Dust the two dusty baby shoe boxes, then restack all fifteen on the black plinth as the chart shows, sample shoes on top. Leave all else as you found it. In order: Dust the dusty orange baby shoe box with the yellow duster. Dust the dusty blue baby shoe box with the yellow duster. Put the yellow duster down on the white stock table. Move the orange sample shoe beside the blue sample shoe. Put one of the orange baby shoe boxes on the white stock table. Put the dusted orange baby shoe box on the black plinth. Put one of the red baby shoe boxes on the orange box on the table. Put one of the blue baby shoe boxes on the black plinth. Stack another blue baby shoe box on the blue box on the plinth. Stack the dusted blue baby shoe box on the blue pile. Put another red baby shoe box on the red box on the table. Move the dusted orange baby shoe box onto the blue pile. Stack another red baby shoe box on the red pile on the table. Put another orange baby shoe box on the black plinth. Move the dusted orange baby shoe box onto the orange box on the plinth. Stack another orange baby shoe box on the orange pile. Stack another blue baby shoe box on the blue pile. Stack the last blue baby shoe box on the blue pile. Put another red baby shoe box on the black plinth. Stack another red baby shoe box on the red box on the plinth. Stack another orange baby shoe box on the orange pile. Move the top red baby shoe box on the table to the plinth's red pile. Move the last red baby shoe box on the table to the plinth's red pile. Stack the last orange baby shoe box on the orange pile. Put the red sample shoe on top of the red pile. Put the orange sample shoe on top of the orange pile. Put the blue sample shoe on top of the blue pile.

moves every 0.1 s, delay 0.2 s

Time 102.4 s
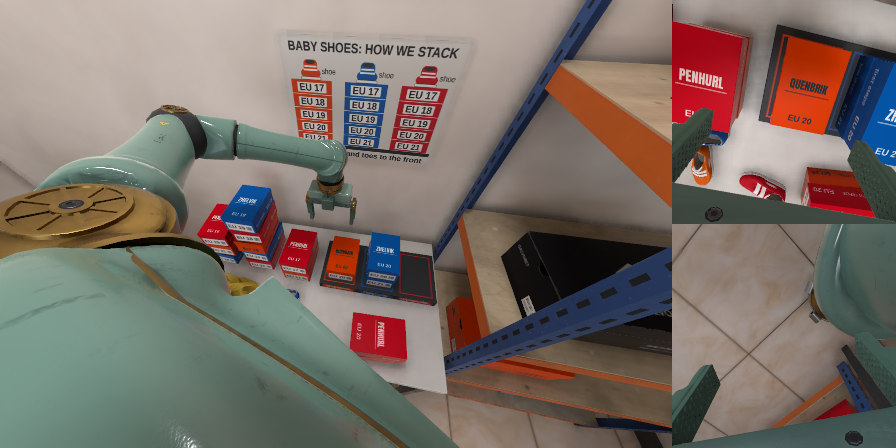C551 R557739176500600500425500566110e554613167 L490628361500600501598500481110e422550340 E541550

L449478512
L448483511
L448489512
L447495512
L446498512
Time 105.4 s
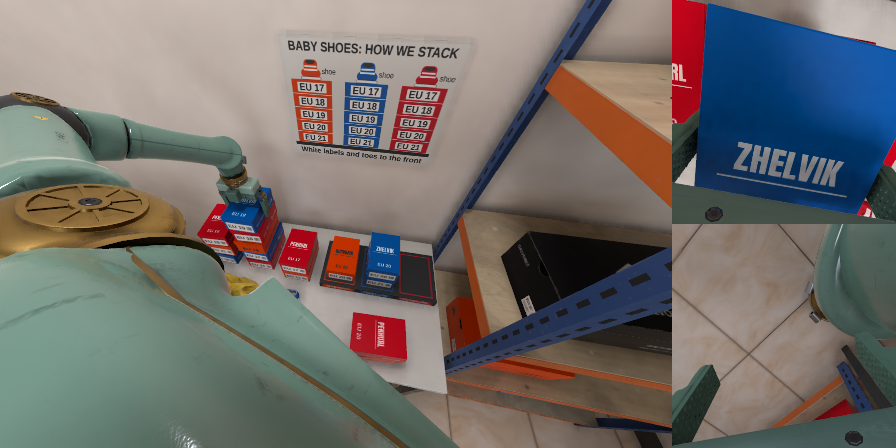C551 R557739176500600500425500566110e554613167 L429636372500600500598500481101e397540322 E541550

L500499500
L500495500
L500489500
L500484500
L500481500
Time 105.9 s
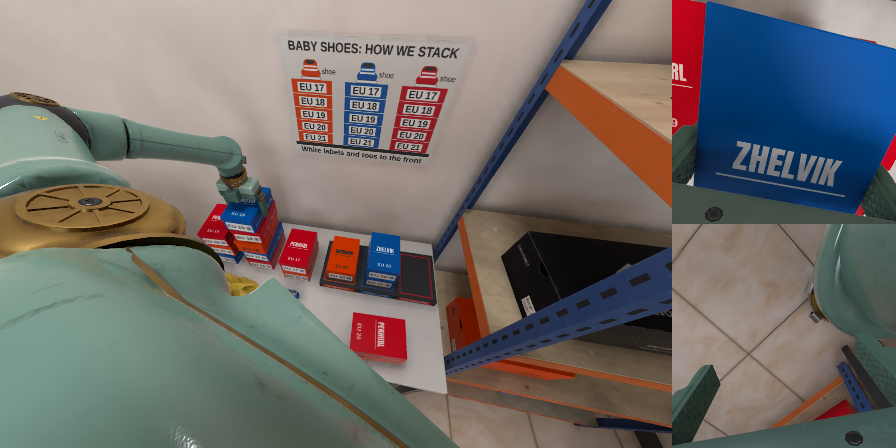C551 R557739176500600500425500566110e554613167 L429634372500600500598500481098e396540322 E541550

L500483500
L500487500e496500495
Re500500502 L501493500
hold
L500499500
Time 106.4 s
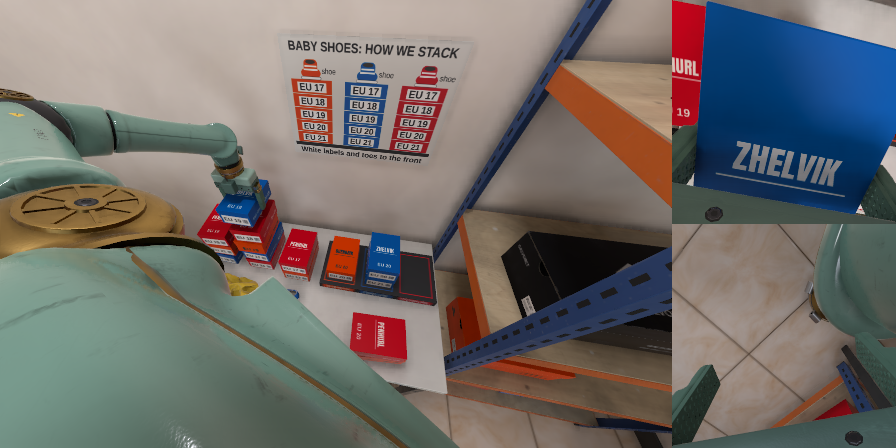C551 R557739176500600500425500566110e554612167 L428626372500600500598500481098e394537319 E541550

hold
L502499499
L512499497
L524500495
L538500492
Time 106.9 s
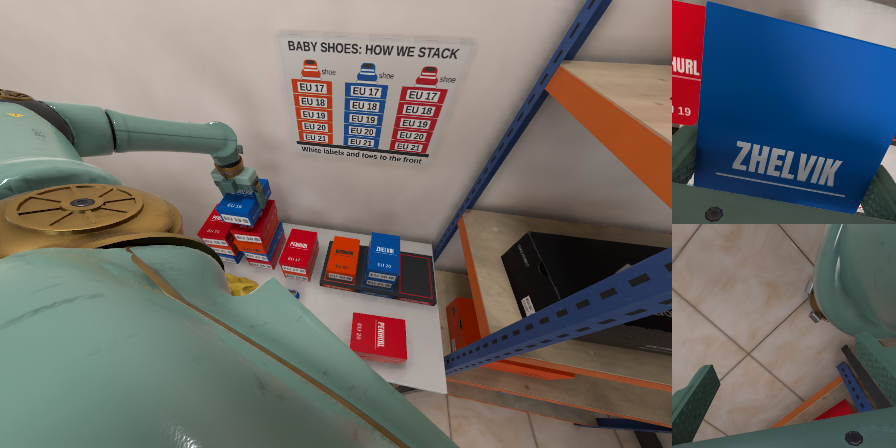C551 R558740176500600500425500566110e554613168 L429627372500600500598500481098e395538320 E541550

L549500490
L554501488
L555502488
L554504488e527512523
L554506489e530509523
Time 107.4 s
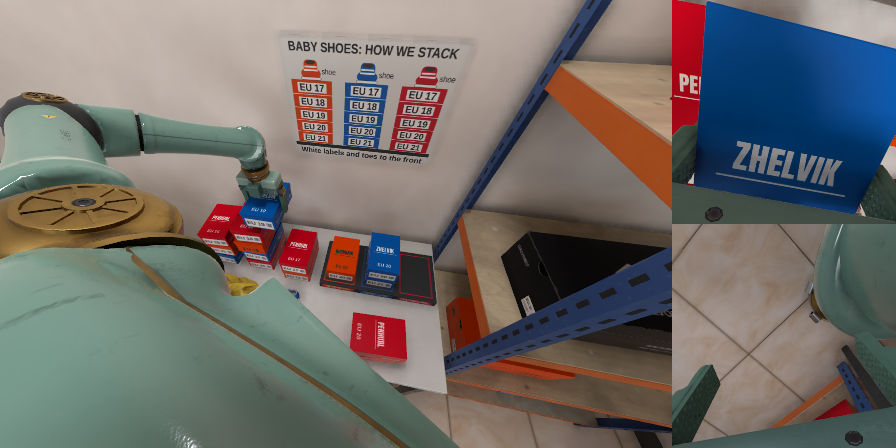C551 R557740176500600500425500566110e554613168 L452628368499600500598501481098e403543328 E541550

L554508490e533511522
L553510489e537514521
L552512488e540515519
L553511489e542513517
L553511489
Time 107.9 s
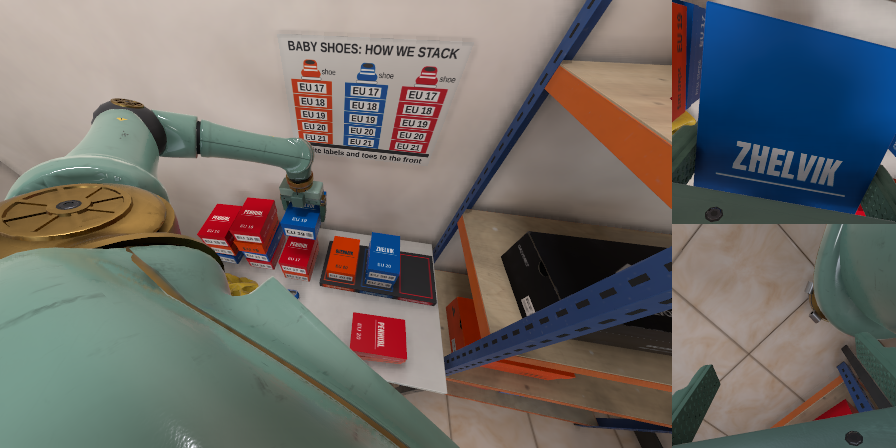C551 R557740176500600500425500566110e554613168 L481632362499600500598501481098e422550340 E541550

L553511489
L552512489
L553511489
L553511489
L553512489
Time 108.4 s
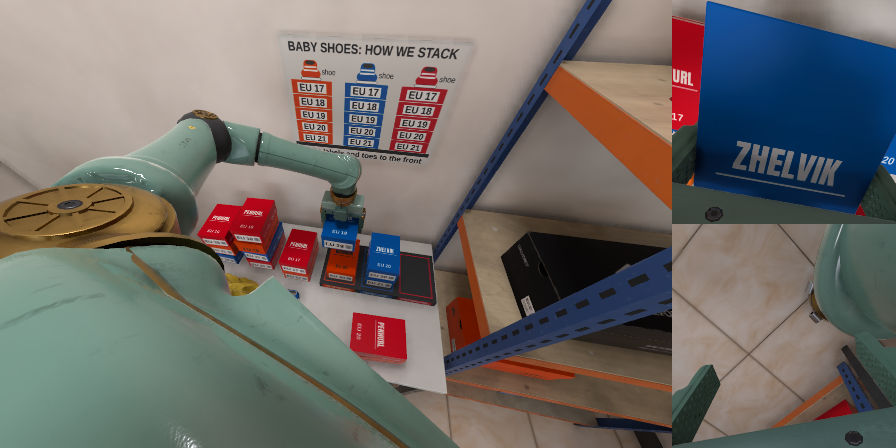C551 R557740176500600500425500566110e554613168 L509640357499600500598501481098e447558345 E541550

L552514489
L548517490
L534522493e538513489
L519526496
L507522499
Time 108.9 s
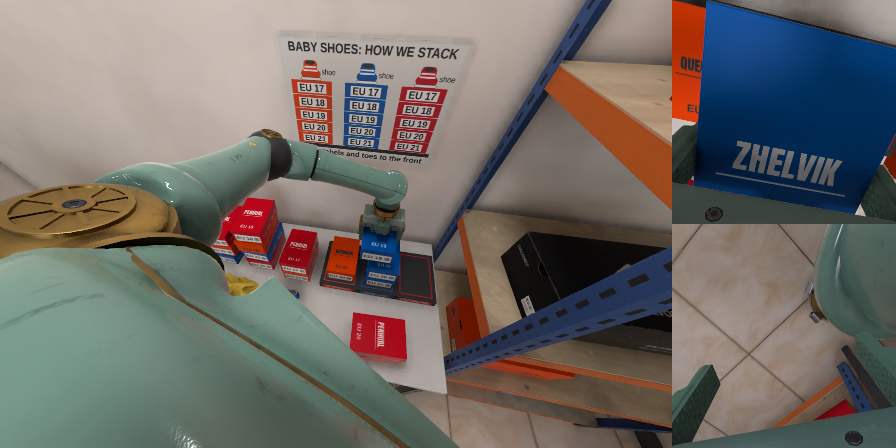C551 R557740176500600500425500566110e553613168 L536648351499600500598501481098e472565341 E541550

L501516500
L499509501
L500506500500500500512
hold
hold
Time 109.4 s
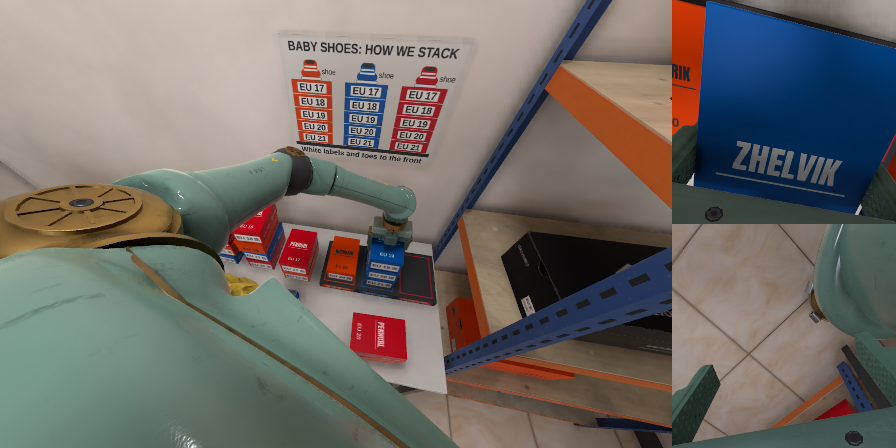C551 R557740176500600500425500566110e554613168 L539657350500600500598500481098e476570338 E541550

hold
hold
hold
L499492500
L499481500
L498467500
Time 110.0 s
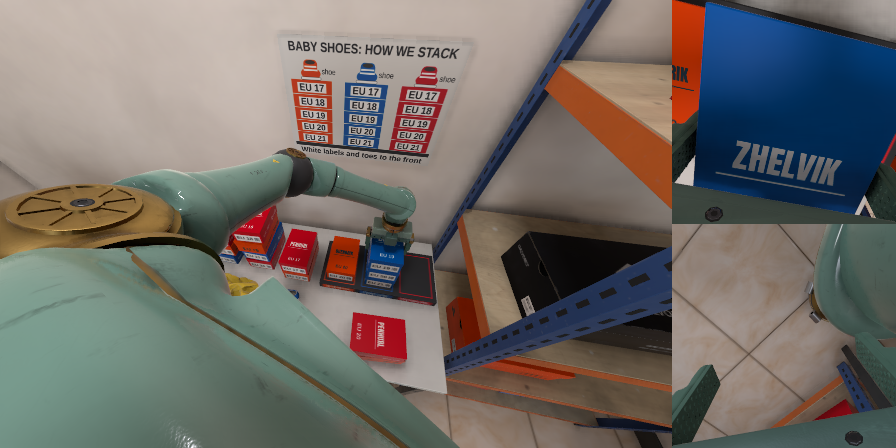C551 R557740176500600500425500566110e553613168 L539656350500600500598500481110e476569338 E541550

L494458501
L480460505
L464470508
L452482510
L446490512
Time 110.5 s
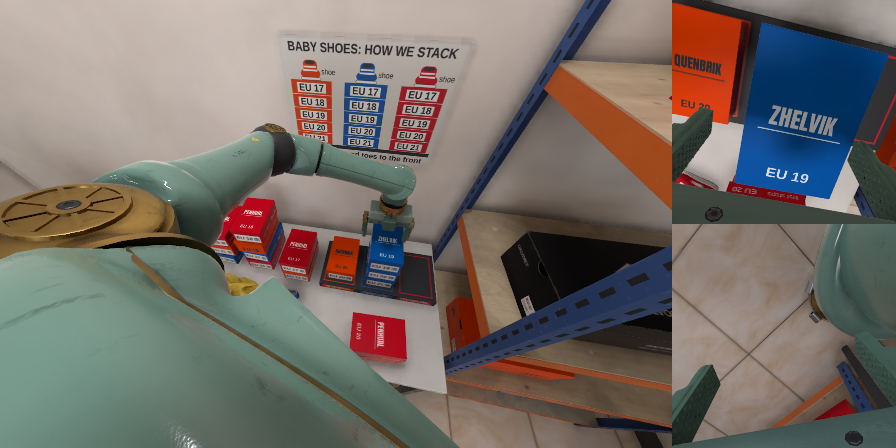C551 R557740176500600500425500566110e553613168 L529637353500600501598500481110e464559345 E541550

L444494512
L445495512
L445495512e452487494
L444495512
L445494512
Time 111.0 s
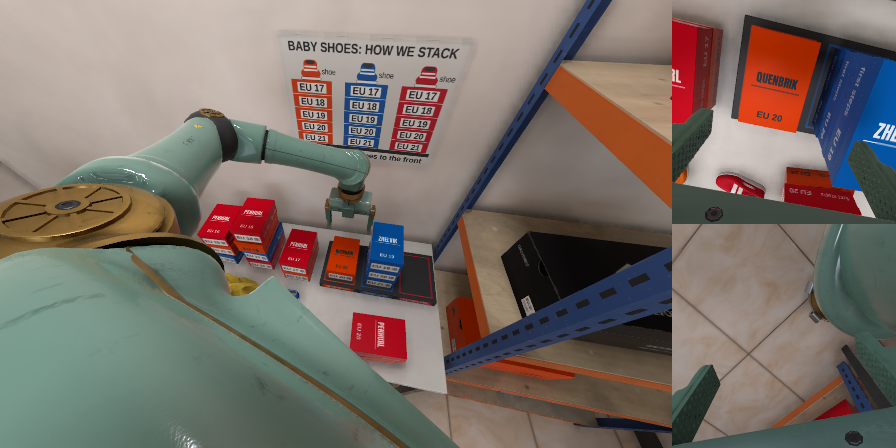C551 R557740176500600500425500566110e554613168 L500634359500600500598500481110e437553344 E541550

L445495512
L446495512
L446495512
L446496512
L445498513
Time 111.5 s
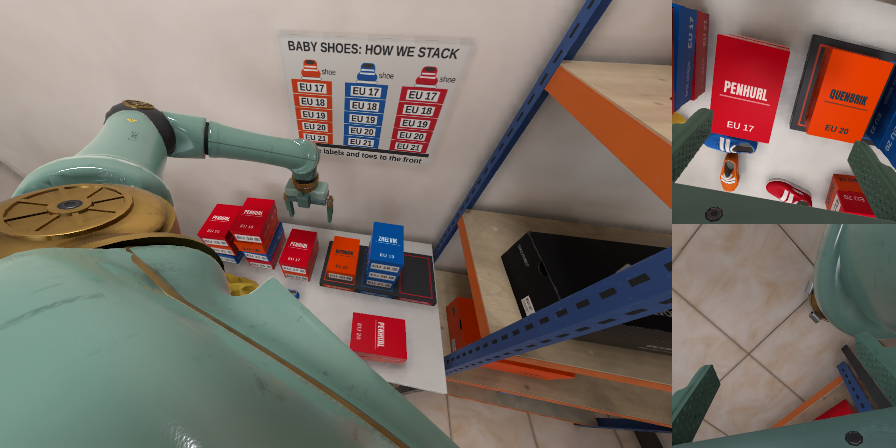C551 R557740176500600500425500566110e554613168 L474631365500600500598500481110e414548336 E541550

L444499513
L446498512
L445499512
L446499512
L454499511
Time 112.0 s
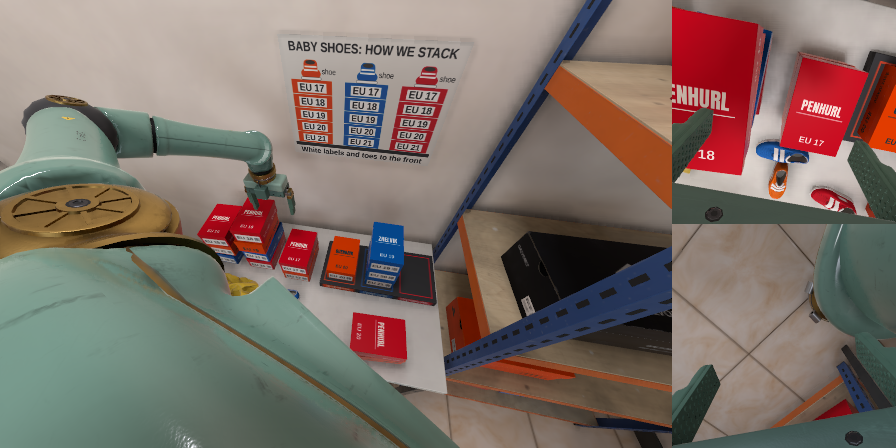C551 R557740176500600500425500566110e554613168 L444631372500600500598500481110e400542326 E541550

L464499509
L479499505
L493500501
hold
hold
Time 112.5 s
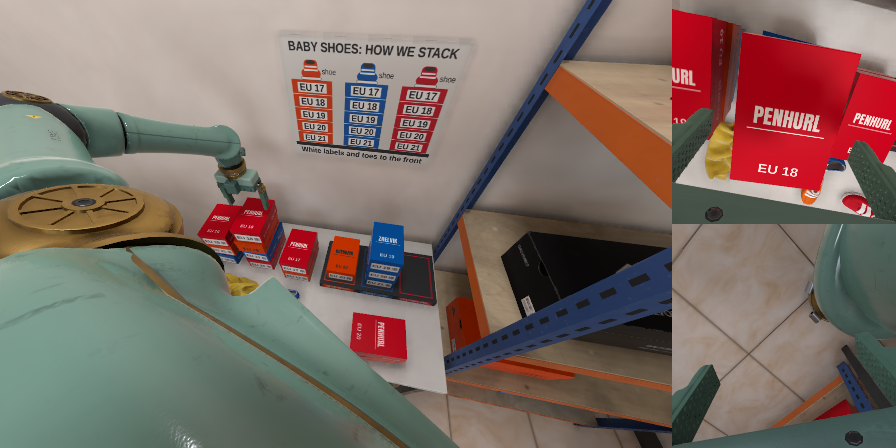C551 R557740176500600500425500566110e554613168 L429630375500600500598500481110e396540322 E541550

hold
hold
L501509497500498500500
L503520494500496500500
L502530494500496500500
L501534496501497500500
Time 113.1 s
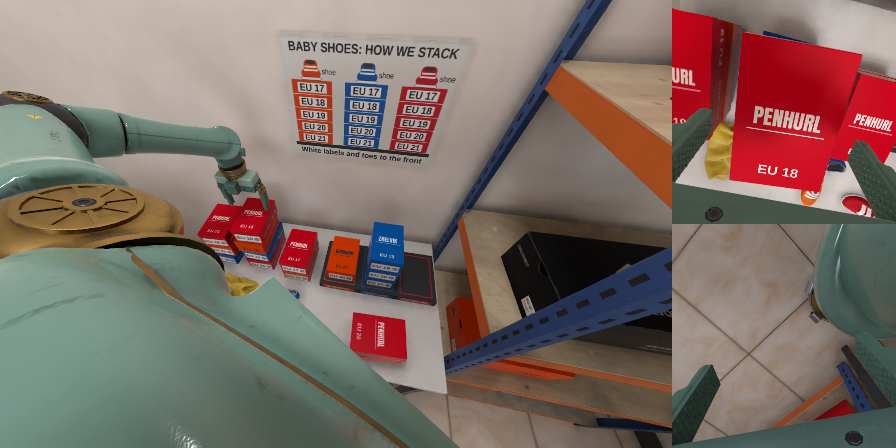C551 R557740176500600500425500566110e554613168 L429633374500600500599500483110e397541323 E541550

L501529498
L500521499
L499514499
L500510500
L500506500
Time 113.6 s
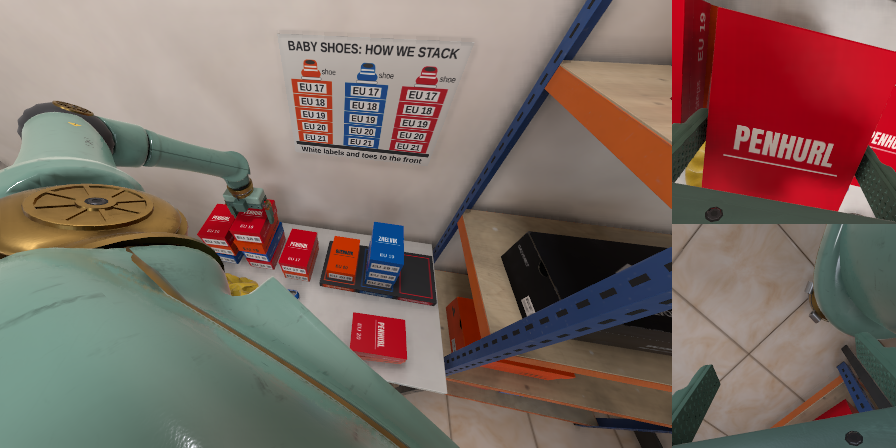C551 R557740176500600500425500566110e554613168 L429648373500600500599500486110e402545327 E541550

L500504500
hold
hold
hold
L500499500500500500491
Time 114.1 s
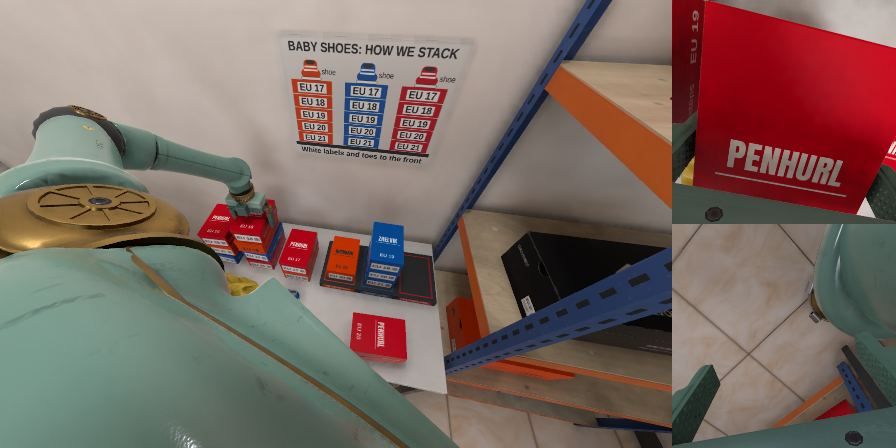C551 R557740176500600500425500566110e554613168 L429650373500600500599500486110e402546328 E541550

hold
L500500500500500500491
hold
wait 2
L500497500
L500492500
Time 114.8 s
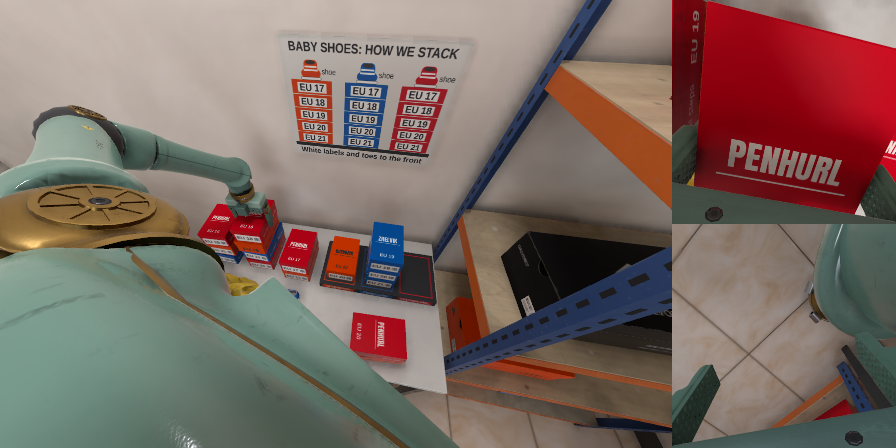C551 R557740176500600500425500566110e554613168 L429650373500600500599500486098e402546328 E541550

L500487500
L500483500
L500482500
L500485500
L500489500
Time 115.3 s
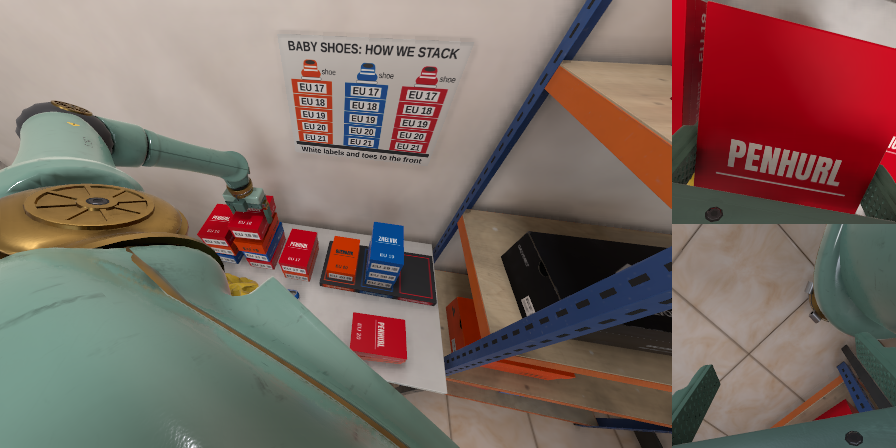C551 R557740176500600500425500566110e554613168 L429644373500600501599500486098e400543325 E541550

hold
hold
hold
L512500495
L525500490500501500500
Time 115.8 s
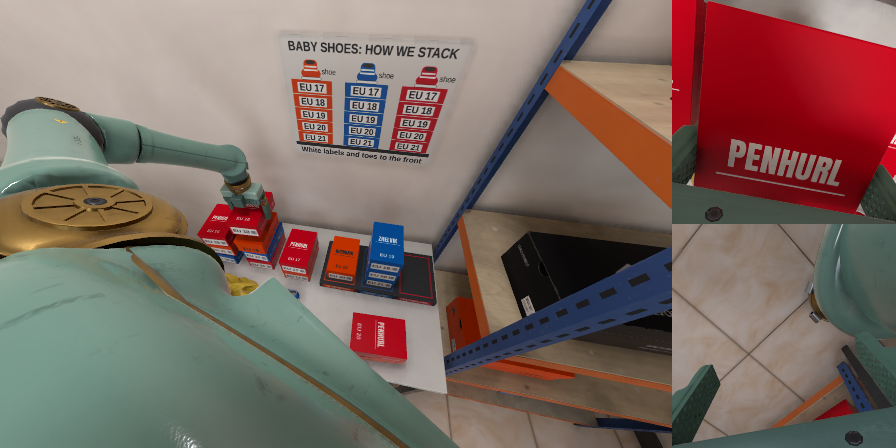C551 R557740176500600500425500566110e554613168 L429641373500600500599500486098e399542325 E541550

L539500485500502500500
L549501482500503500500
L553504481499503500500
L553508481499503499500e523511518
L544521483e527513519
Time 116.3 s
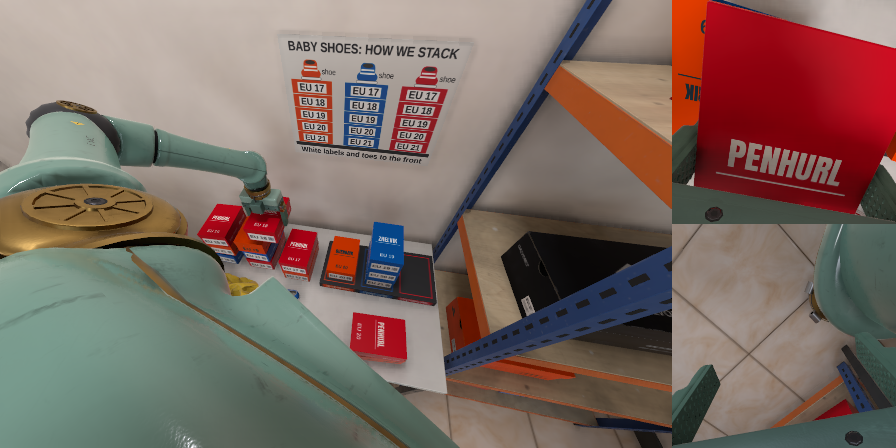C551 R557740176500600500425500566110e554613168 L450642366499600500598501483098e404546329 E541550

L534534488500502500500
L518540492500501500500
L507537496
L500527499
L499517500
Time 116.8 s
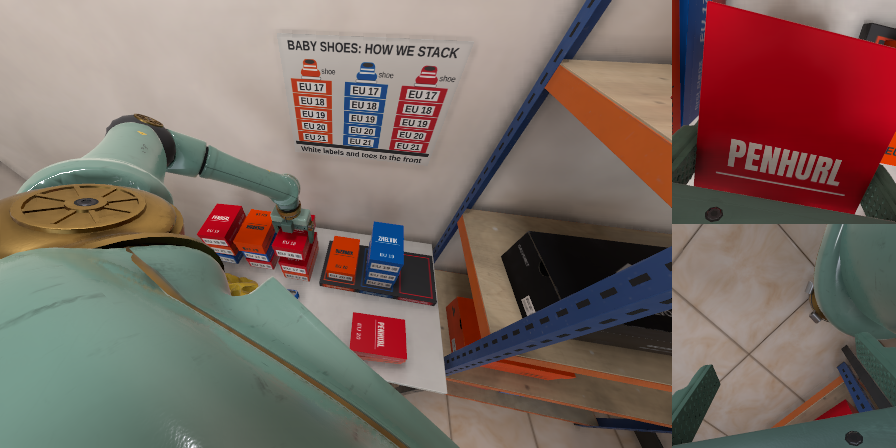C551 R557739176500600500425500566110e553613167 L465659360500600499598500480098e418555337 E541550

L499510500
L500506500501500500512
L499503500
L499501500500500500500
hold
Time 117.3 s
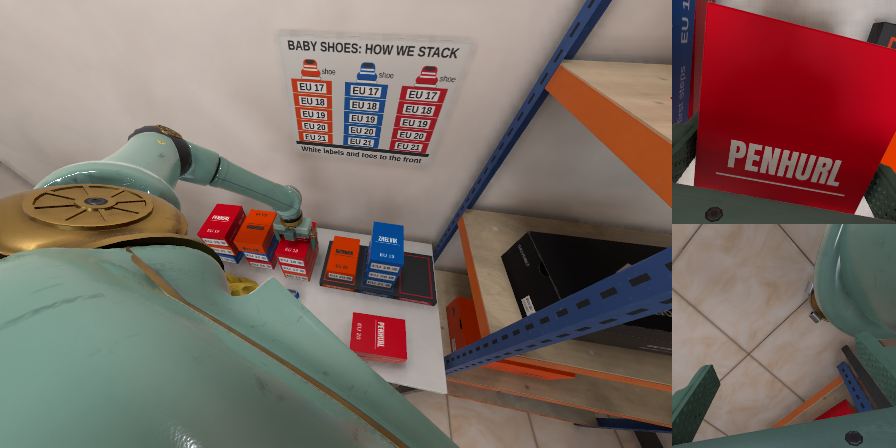C551 R557739176500600500425500566110e554613167 L465665360500600501598500481110e420558337 E541550

hold
hold
L500491499
L500480499
L501466500
L506458499
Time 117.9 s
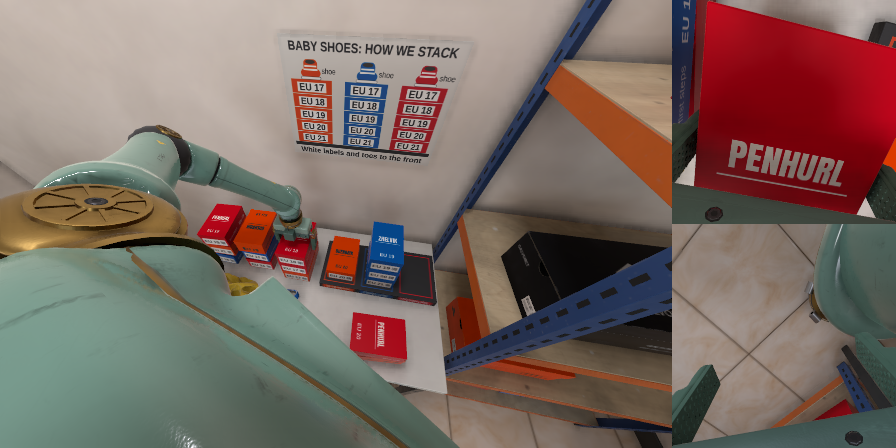C551 R557739176500600500425500566110e554613167 L465661360500600500598500481110e418556337 E541550

L522462498
L540474497
L552487495
L555496495
L554504495e546511515
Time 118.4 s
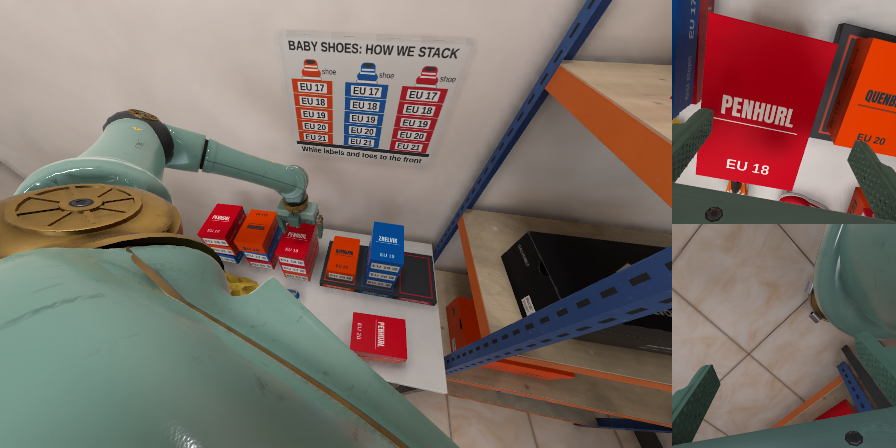C551 R557739176500600500425500566110e554613167 L477646359500600501598500481110e422553339 E541550

L551512495
L541528496
L528542497
L517543498
L510536499
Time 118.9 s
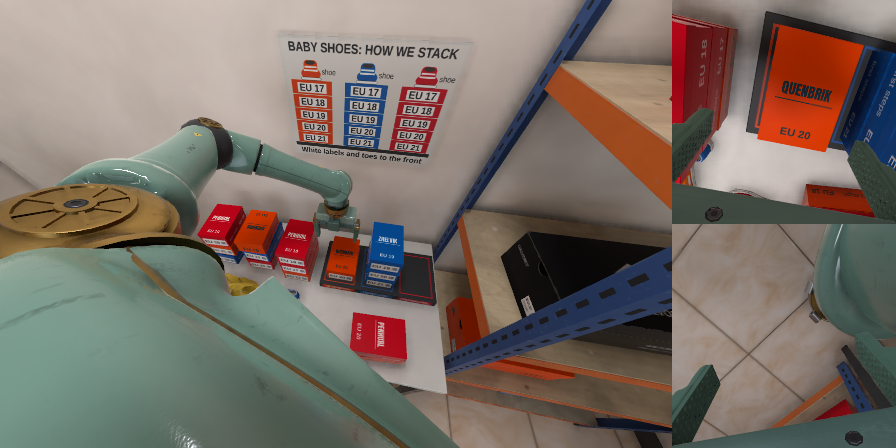C551 R557740176500600500425500566110e553613168 L502654357499600500598501481110e444563343 E541550

L505520499
hold
hold
L499500500
L499502500
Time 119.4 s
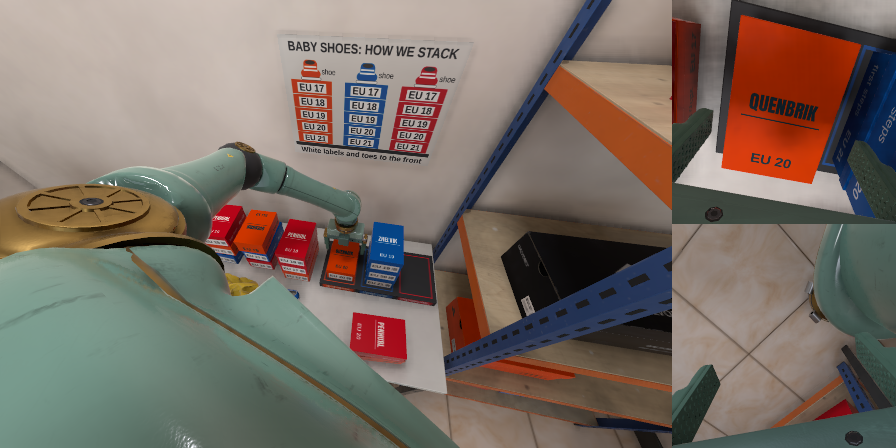C551 R557740176500600500425500566110e554613168 L506666356500600500598500481110e450569342 E541550

L499510501
L499520502
L499529502
L499534501
L500530500
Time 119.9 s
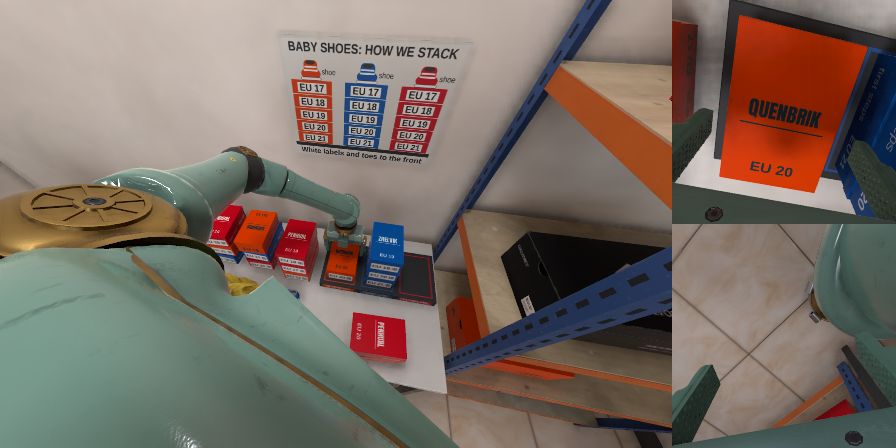C551 R557740176500600500425500566110e554613168 L506672357500600500598500481110e453574340 E541550

L500522500
L500514500
L500509500
L500506500
L500504500
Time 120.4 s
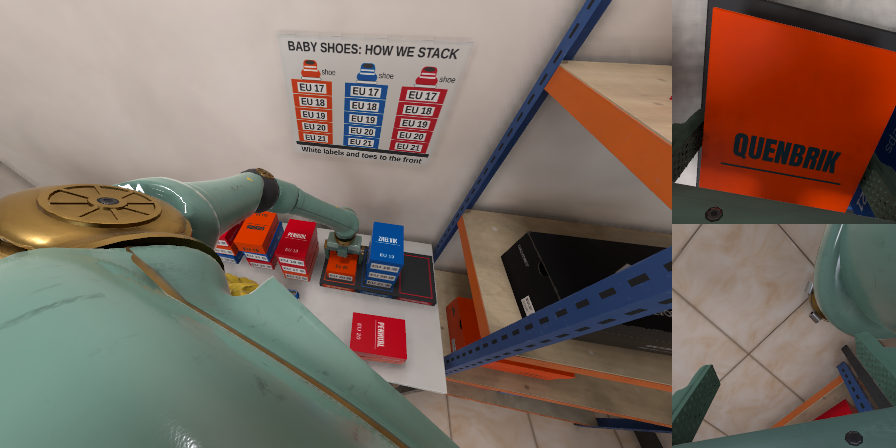C551 R557740176500600500425500566110e554613168 L506685357500600500598500481110e458581335 E541550

L500502500
hold
hold
L500499500500500500491
hold
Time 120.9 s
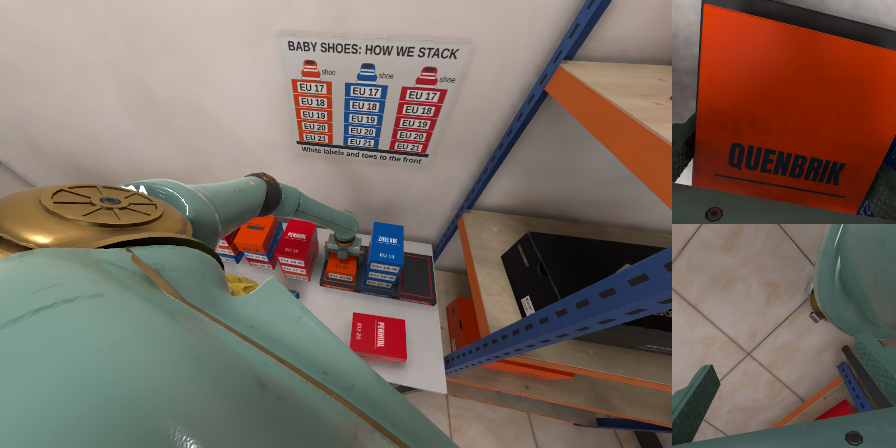C551 R557740176500600500425500566110e554613168 L506687357500600500598500481110e459582335 E541550

L500500500500500500494
hold
L500499500
L499495500e499494504
L499490500
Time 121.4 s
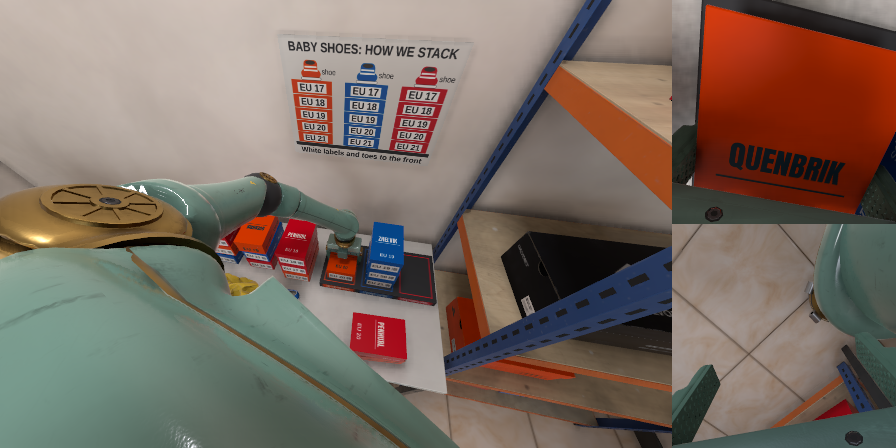C551 R557740176500600500425500566110e554613168 L506687357500600500598500481098e459582335 E541550

L500484500
L500482500
L500483500
L500487499
L500492500
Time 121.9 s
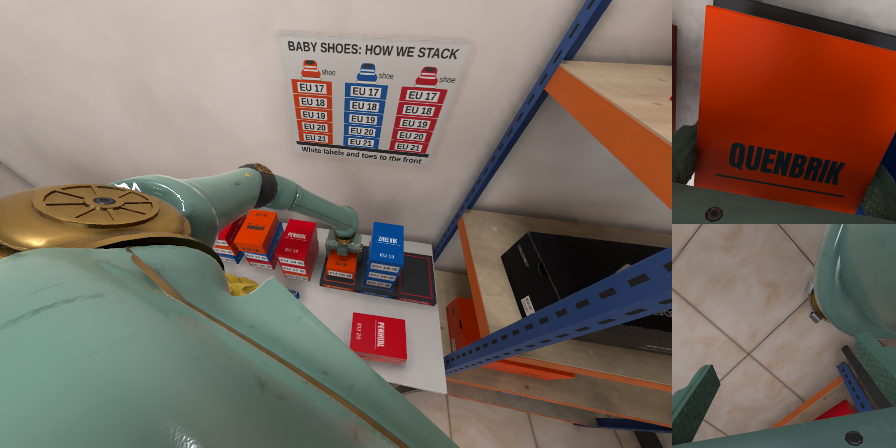C551 R557740176500600500425500566110e554613168 L506680357500600500598500481098e455576338 E541550

L500497500
hold
hold
L500489500
L500476500
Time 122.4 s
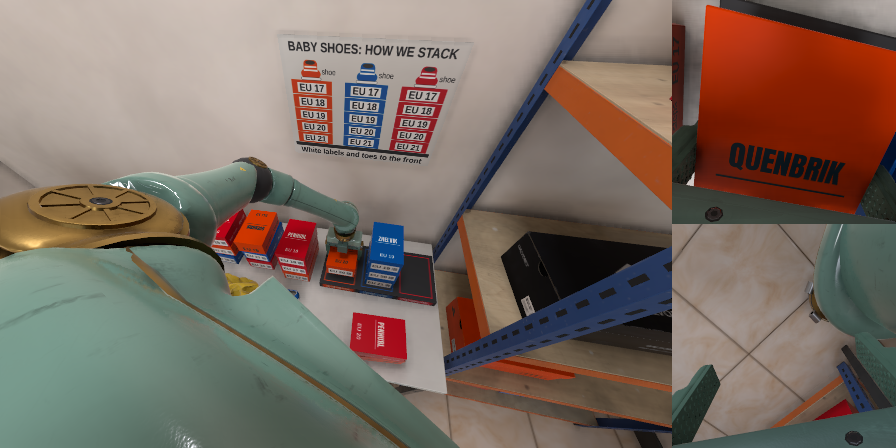C551 R557740176500600500425500566110e554613168 L506678357500600500598500481098e455575339 E541550

L500462500
L499455499
L500450500
L500448500
L503447499e488472507
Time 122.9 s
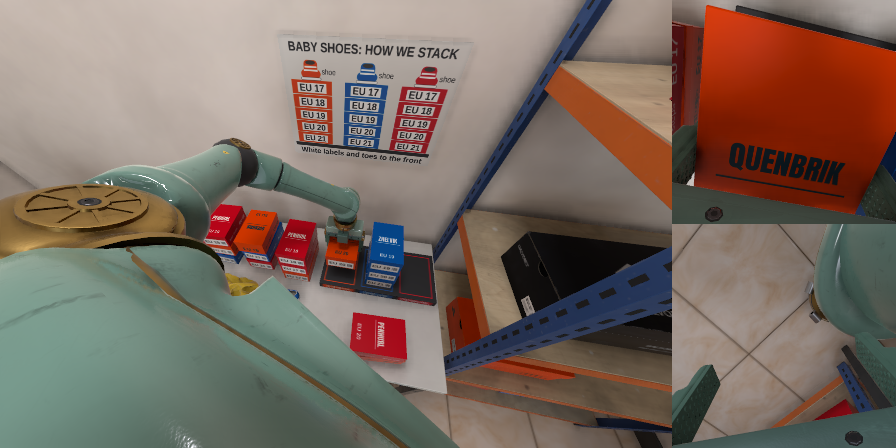C551 R557740176500600500425500566110e554613168 L506658357500600501598500481098e446564343 E541550

L508450498e497473507
L522460495e512482506
L536472492
L547483490
L550491490
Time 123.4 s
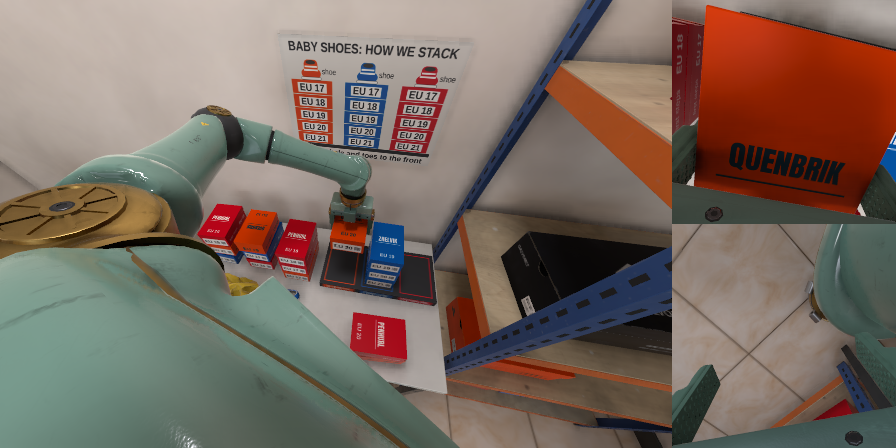C551 R558740176500600500425500566110e554613168 L515636355500600500598500481098e449553346 E541550

L550497490
L545503490
L530512493
L516519496
L505519499
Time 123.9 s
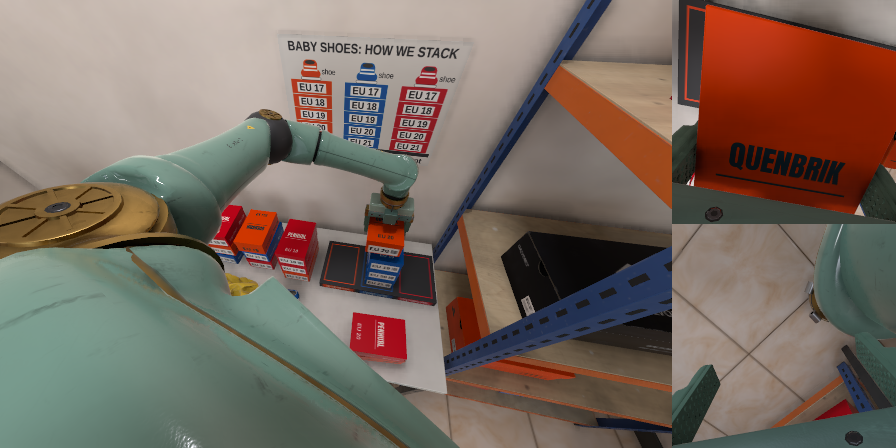C551 R557740176500600500425500566110e553613168 L537636351499600500598501481098e470556344 E541550

L501513500
L500508500
L500505499500499500512
hold
L499501500500500500500
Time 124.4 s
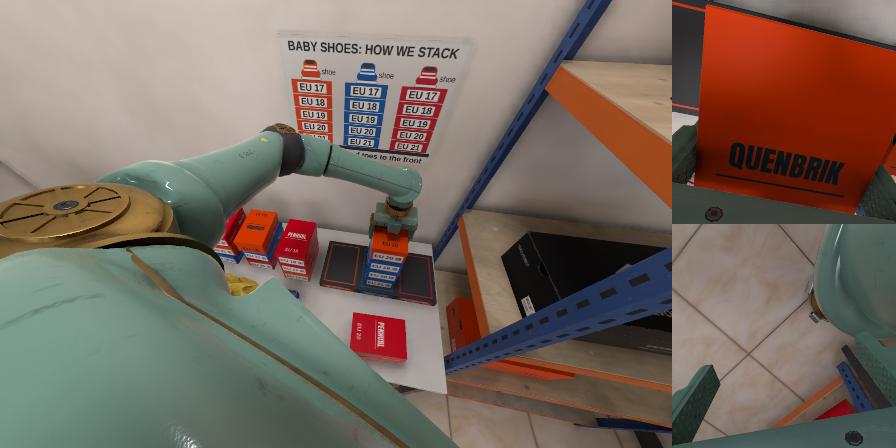C551 R557740176500600500425500566110e553613168 L539643350500600500598500481110e473561342 E541550

hold
hold
hold
L500491499
L500480500
L498466501e494478507
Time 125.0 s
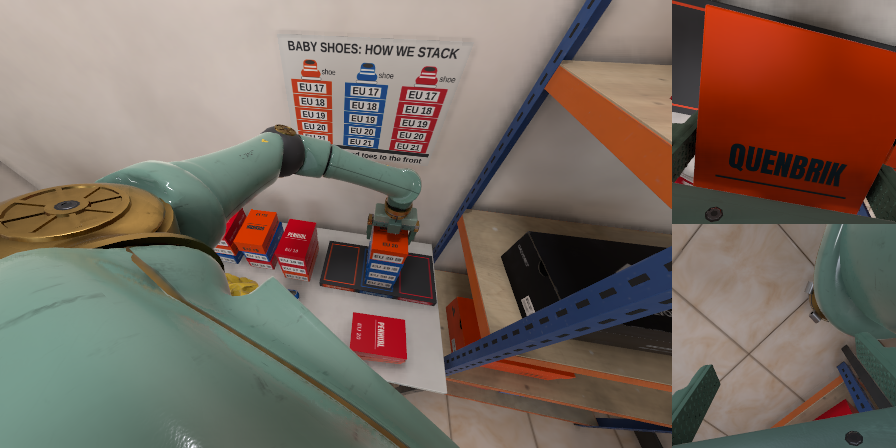C551 R557740176500600500425500566110e553613168 L539643350500600500598500481110e473560343 E541550

L494458501
L479463503
L462474506
L450486508
L445495509
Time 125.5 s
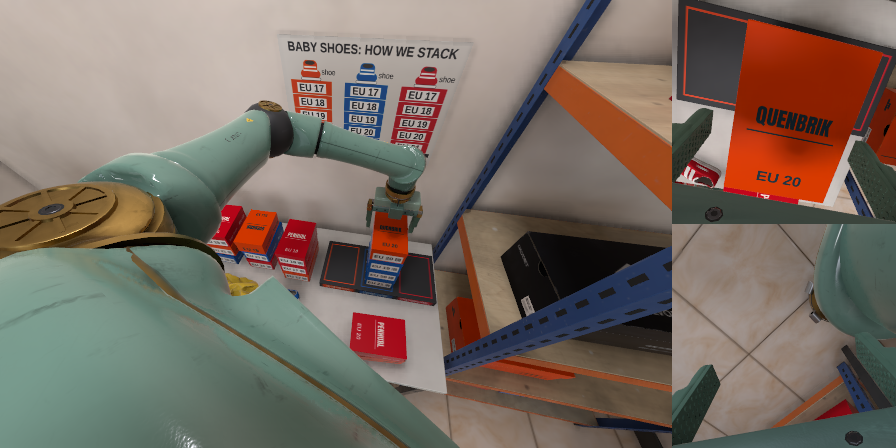C551 R557740176500600500425500566110e553613168 L533626352500600501598500481110e461549347 E541550

L444500509
L445502509
L444504509
L444507509
L445510509
